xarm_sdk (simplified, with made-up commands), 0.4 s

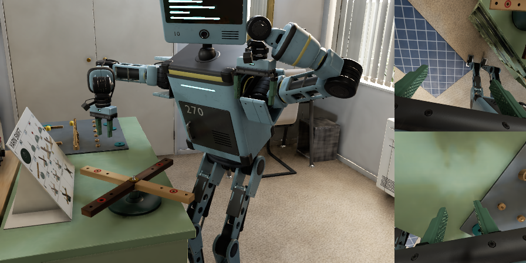R 354 -346 109, 1 0 -100, 18 -98 0, 47. L 320 351 368, 0 -1 -100, 0 -100 1, 110. Base. Camera 1346 941 643, -75 -59 -31, -62 78 1
right.set_servo_cartesian([354.0, -346.1, 108.8, -179.9, -0.8, 10.1])
right.set_gripper_position(361)
left.set_servo_cartesian([319.8, 350.9, 367.9, 179.6, -0.1, -0.1])
left.set_gripper_position(850)
base.move(0.0, 0.0, 0.0)

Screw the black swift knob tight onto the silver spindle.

right.set_servo_cartesian([300.5, -432.9, 102.4, -180.2, -0.6, 10.1])
left.set_servo_cartesian([319.5, 351.1, 368.4, 179.6, -0.1, -0.1])
base.move(0.1, 0.0, 0.0)
